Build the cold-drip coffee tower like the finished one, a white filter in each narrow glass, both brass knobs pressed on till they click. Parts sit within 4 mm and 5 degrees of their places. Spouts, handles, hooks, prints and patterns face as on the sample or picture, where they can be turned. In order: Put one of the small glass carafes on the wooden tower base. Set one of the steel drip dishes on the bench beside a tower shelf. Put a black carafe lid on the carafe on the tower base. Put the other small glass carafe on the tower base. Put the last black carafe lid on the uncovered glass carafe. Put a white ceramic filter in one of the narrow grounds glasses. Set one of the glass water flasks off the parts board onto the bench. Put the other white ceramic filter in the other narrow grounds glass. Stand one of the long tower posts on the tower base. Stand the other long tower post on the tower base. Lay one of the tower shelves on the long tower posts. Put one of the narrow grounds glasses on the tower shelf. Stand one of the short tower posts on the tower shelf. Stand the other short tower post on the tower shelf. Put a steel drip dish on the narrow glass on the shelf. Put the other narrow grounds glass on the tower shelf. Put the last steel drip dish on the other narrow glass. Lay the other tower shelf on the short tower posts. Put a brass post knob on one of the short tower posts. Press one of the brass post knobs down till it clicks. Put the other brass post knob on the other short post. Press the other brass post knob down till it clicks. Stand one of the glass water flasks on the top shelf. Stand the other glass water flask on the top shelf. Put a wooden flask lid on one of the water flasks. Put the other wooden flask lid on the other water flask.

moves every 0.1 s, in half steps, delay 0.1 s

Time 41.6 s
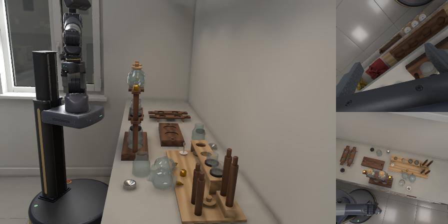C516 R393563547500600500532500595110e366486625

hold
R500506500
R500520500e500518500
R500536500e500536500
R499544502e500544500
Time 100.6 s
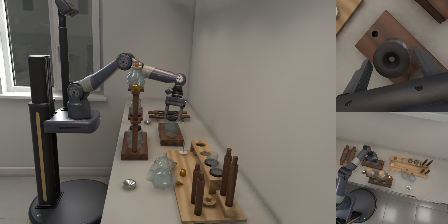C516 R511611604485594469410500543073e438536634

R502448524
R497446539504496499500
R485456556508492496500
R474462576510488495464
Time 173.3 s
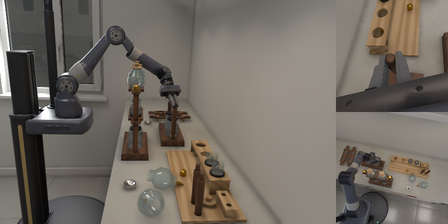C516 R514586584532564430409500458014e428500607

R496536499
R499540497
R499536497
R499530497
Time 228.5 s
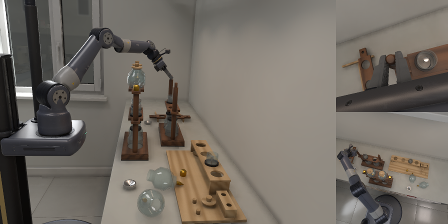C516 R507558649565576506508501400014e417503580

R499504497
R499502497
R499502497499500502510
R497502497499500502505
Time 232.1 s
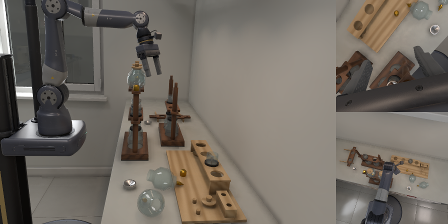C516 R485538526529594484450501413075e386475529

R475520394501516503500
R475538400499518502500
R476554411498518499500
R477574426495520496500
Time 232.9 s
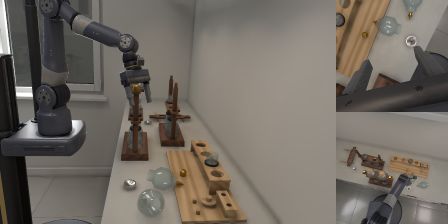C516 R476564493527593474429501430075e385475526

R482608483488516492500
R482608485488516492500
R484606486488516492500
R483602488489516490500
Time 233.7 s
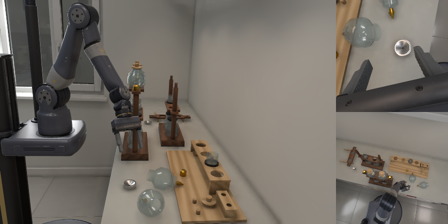C516 R469610486529583452414500449075e415484521

R485588488489514494500
R487572489489512494500
R490548492493508495500
R495522496497504497500
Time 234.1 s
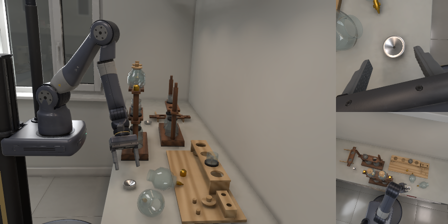C516 R466628484527578443410500457075e436498519

hold
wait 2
R498500499
R499502496
R505508485
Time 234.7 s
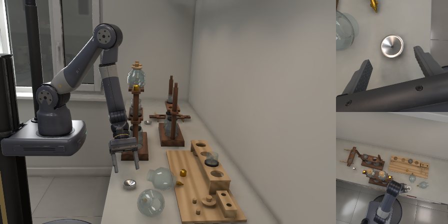C516 R466629484527577442409500458075e439501519

R511518474500502500500
R516534467
R514540465
R509532474
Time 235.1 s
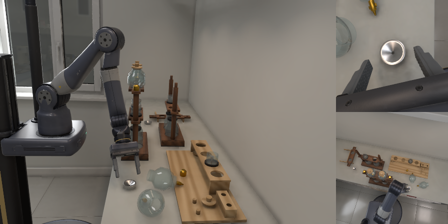C516 R468634479526577442409500459075e443505515

R505518485498500499470
R503508492
hold
hold
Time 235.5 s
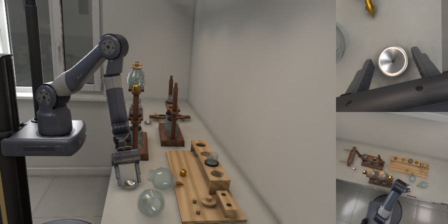C516 R470639475526576441409500459063e446510511

R500500500
hold
hold
R498500499500500500494
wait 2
R498484499
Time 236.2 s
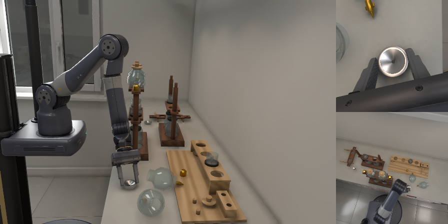C516 R470639475526576441409500459049e446510511

R500466500502500501500
R507442505504500501500
R516422510506502502500
R526418515511504504500
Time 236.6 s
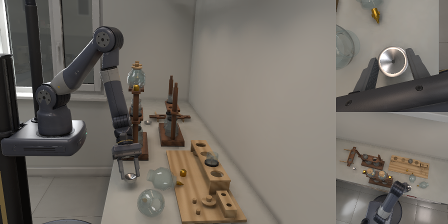C516 R471629475526578442409500459049e441504512

R537420521515506505500
R544418526517506506500
R545416528518506508500
R547414529520506509500
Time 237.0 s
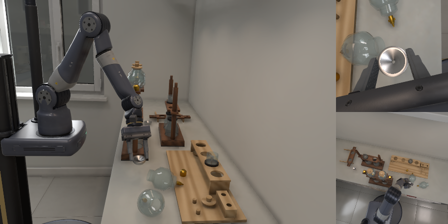C516 R479612480520585450407500463049e427491517

R546414531523506508500
R545414535521506507500
R546414539521504507500
R544416545519500507500
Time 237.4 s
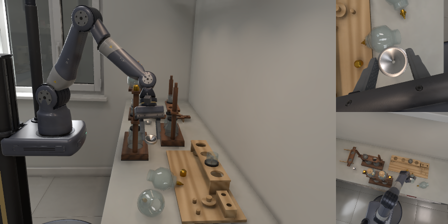C516 R488595486513591462406500467049e419485520

R541418552515496505500
R537422566511490504500
R531430574508486503500
R527438581504480501500
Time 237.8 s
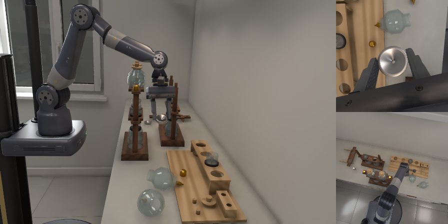C516 R498575501510596474407500462049e416484523

R520446588500476500500
R516452594497472497500
R513456598495470496500
R510460599495468496500
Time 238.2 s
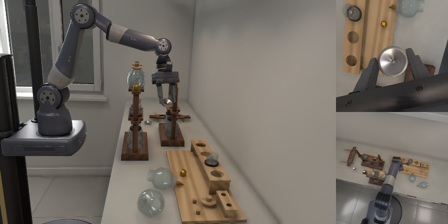C516 R503564521516596476416500446049e414483529

R510462599496466494500
R510464601496466494500
R510464601496468494500
R511462601496468494500
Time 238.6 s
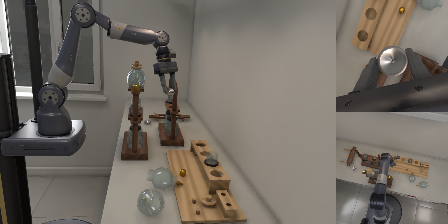C516 R505556543525594477432500426049e411482536

R510462601496466494500
R510464601496466492500
R510464601498468493500
R506470604498468493500
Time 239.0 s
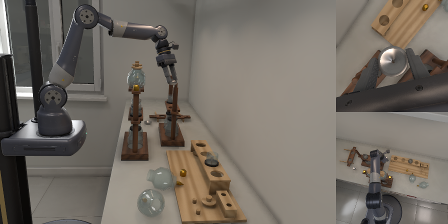C516 R507548565535592481453500412049e410482542

R502478604497470490500
R495492606498472489500
R489504606498474489500
R482520600498478489500
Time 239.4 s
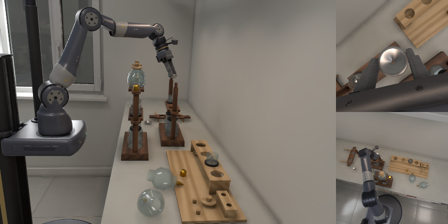C516 R507545589545589487473500404049e411484549

R477532598499482489500
R471544589500486487500
R467554582498490487500
R465558577500494487500
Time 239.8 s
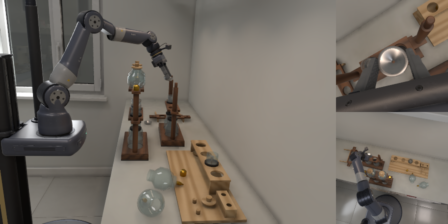C516 R502553610554584492485500401049e410486557

R464562574499494489500
R466562569499494489500
R468556563499496489500
R472544550501496492500
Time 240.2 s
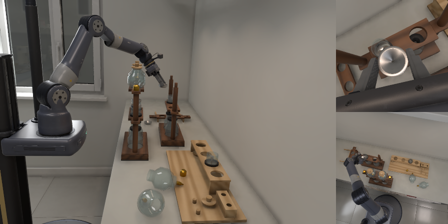C516 R495566626561579494489500401049e409490567

R482528534500496494500
R490514516
hold
R499498497
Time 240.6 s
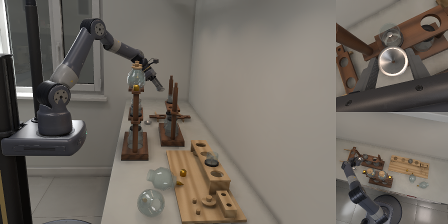C516 R492572633564576495491500400049e409494573

hold
hold
R508500496
R523500495
R543502492
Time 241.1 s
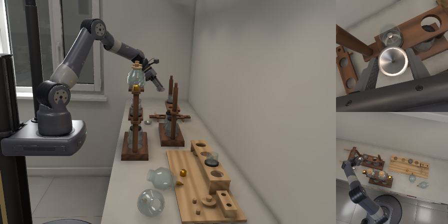C516 R493572632564577495491500400049e409494573

R561504489
R565508491500500500500
R558508492
R539512492
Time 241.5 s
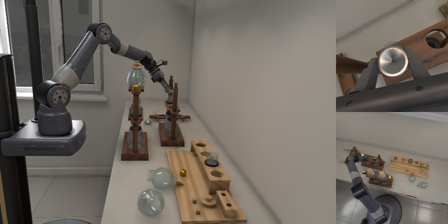C516 R506574631564577494491500400049e416498574

R517516495
R505516498
R499514497
R497512497
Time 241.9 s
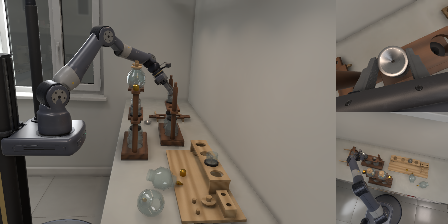C516 R510577631564577494491500400049e420501576

R496510499
R498508499
hold
R499504497
hold
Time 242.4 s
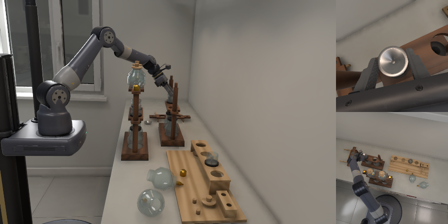C516 R510579631564577494491500400049e420502576

R499504497499500502517
hold
hold
hold
hold
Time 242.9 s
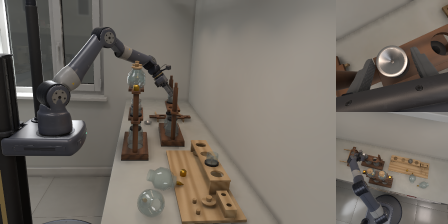C516 R510580631563577494491499400066e420503576

R492490497
R483478500
R475464500
R470456494
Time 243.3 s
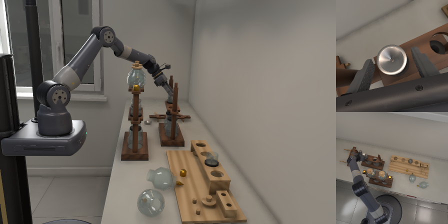C516 R508578631564577494491500400066e419501576

R484454480501502503500
R505458461501504504507
R529460442500504506500
R544454428502504507500
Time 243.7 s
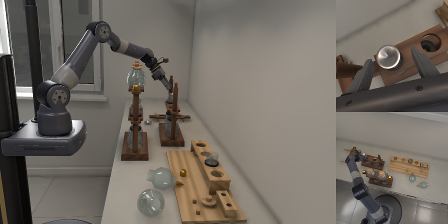C516 R505569627562578493489500401068e416496571

R550452418501504509500
R550452416501504509500
R553450415501504509500
R552450417501504509500
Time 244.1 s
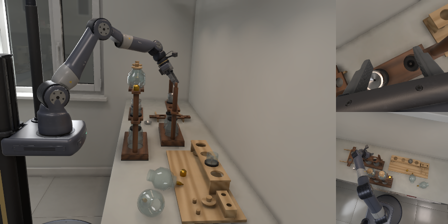C516 R516559610557582492487500401073e419493563

R551454414501506509500
R550460411501506509500
R550470405502506507500
R545484401501506504500
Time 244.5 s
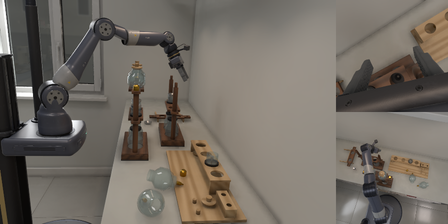C516 R527550592550586491483500401073e425494555

R540500397501506504500
R535518398501508504500
R528536402499508502500
R519550407500508500500
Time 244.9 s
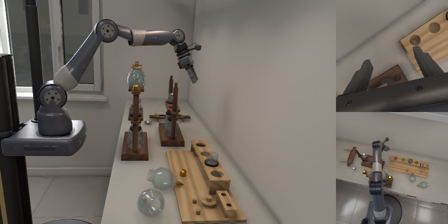C516 R537550570546588490478500402073e431495548

R512560409500508500500
R510568410501508498500
R508568416499508497500
R509568414499508497500
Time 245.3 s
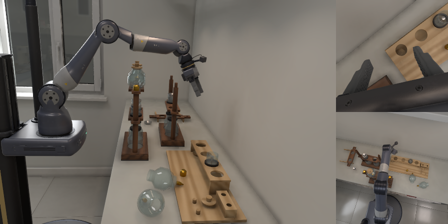C516 R541561553545588487473500404073e433496540

R510570417498508499500
R508570416500508500500
R509570414501508498500
R509568414499508497500
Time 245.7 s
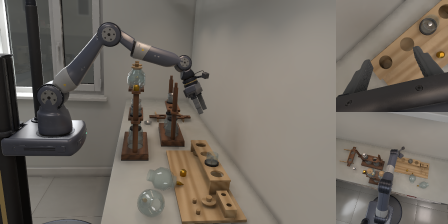C516 R543577535545588484468500405073e438499534

R508568416499508497500
R509570419501508498500
R509566420501508498500
R507562424498506499500
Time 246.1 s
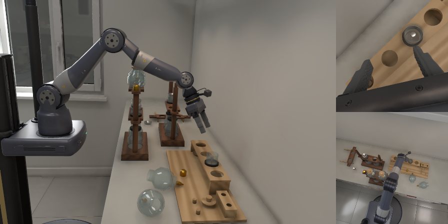C516 R546594515545587481461500408073e444505527

R506546441498504499500
R503530461499504497500
R501516479
hold
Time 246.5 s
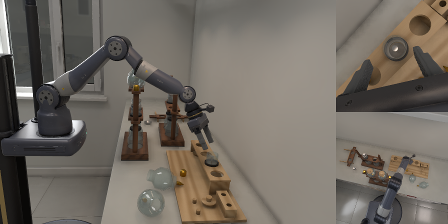C516 R548605501545587479458500409073e449512521

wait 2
R498498499
R498498499
R497498501
hold
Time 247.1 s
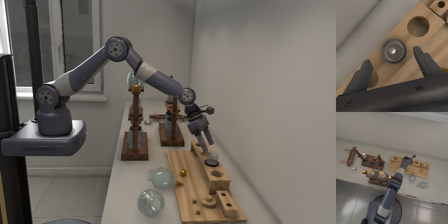C516 R548606500546586479458500409073e449512520

hold
R498502499
R503512497
R511528493
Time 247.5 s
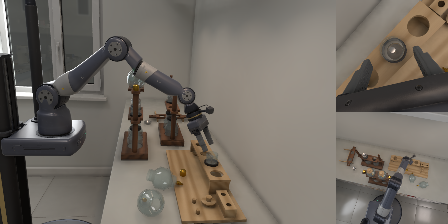C516 R548606501546586479458500409073e450512520

R519542488
R520550486502500501500
R517540489
R511526493500500500470
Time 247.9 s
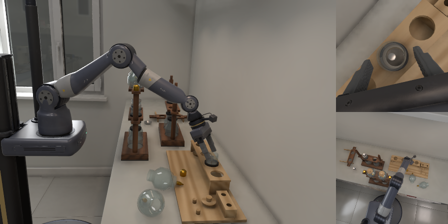C516 R552614499545587479457500410073e454520519

R505512498
hold
hold
hold
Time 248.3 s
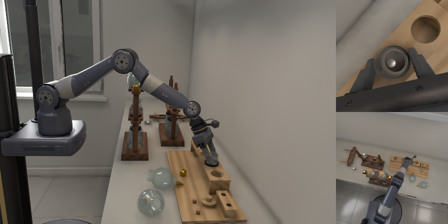C516 R554619498545587479457500410058e456524518

hold
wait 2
R498486499500500500490
R498470499
R500458500
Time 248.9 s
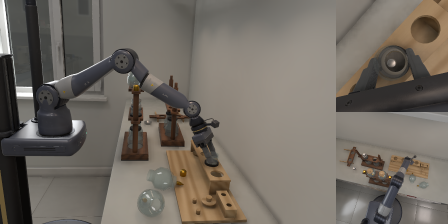C516 R554618498545587479457500410049e456523518

R500454500
R498454499
R498450499
R496438501
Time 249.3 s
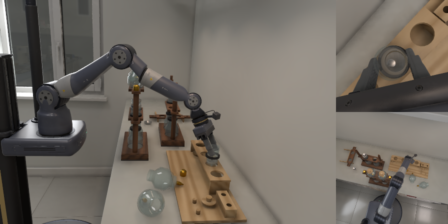C516 R554609498545587479457500409049e454519518

R494420504
R485406512500502500500
R479400518
R474396521500504500500
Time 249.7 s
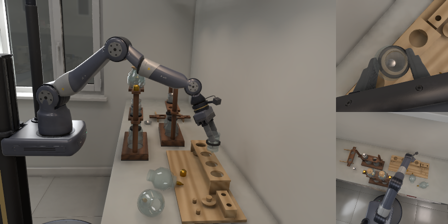C516 R553593499545587479457500410049e448511520

R474396521
R474394521500502500500
R474398521500502500500
R476406521500504500500
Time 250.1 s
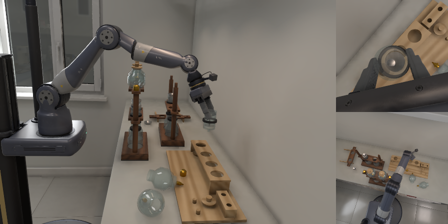C516 R547571503544587478455500411049e439500523

R477416517
R483438513
R489460509
R494482504
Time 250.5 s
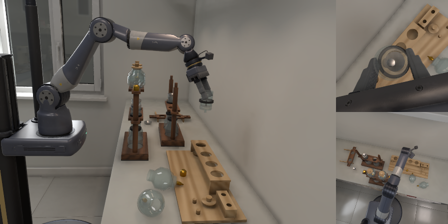C516 R543553507544587477454500411049e433495525

hold
hold
hold
R496496499 B500501500
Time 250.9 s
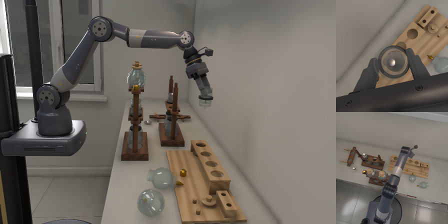C516 R542551508544587477454500411049e432494525

B500506500
B500517500
B500529500
B499540500
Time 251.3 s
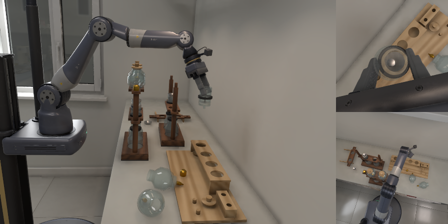C516 R542551512544587478454501411049e432494528

B499549500
B499557501
B499562501
B499564500
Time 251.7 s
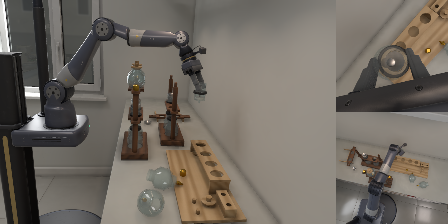C516 R539551535544587477454500411049e429494549

B500564500
B500563500
B499557501
B499553501
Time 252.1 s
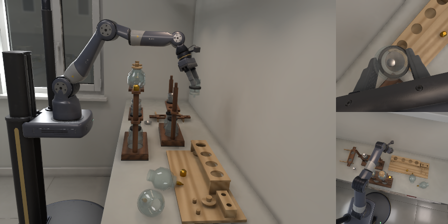C516 R536551563544587477454500411049e426494576

R497498497 B499544500
B500533500
B500521500
B500510500
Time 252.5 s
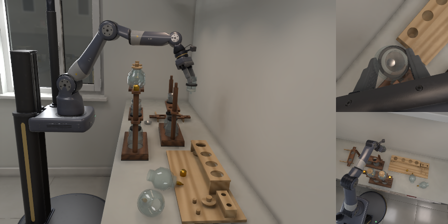C516 R533551580544587477454500411049e424494596

hold
hold
R493502514500502500500
R486508533
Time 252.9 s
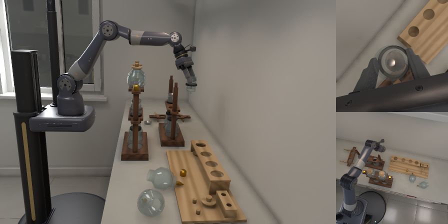C516 R533551581544587477454500411049e423494598

R472516556501504503500
R457524570503508503500
R440532575501510503500
R426540572500508500500
